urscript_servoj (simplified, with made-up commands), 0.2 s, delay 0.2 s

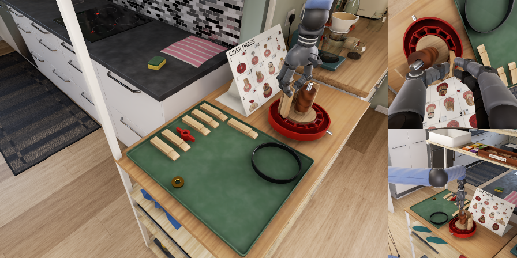R joints 102 54 -116 99 -73 5 60, 760 -427 197, -1 1 -100, 27 96 1, 5, tips 0 -15 176, 15 13 178, -15 12 178. Torso joints 898. Base. Camera 296 295 736, 61 -38 -69, -53 -85 -1
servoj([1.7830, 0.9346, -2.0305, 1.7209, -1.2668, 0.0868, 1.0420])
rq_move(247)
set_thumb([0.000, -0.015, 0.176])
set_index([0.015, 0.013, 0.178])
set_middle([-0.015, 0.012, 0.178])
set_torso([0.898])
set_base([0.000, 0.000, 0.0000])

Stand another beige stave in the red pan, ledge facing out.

servoj([1.7690, 0.9485, -2.0240, 1.7156, -1.2411, 0.0971, 1.0182])
rq_move(255)
set_thumb([0.000, -0.002, 0.170])
set_index([0.015, 0.003, 0.173])
set_middle([-0.015, 0.001, 0.173])
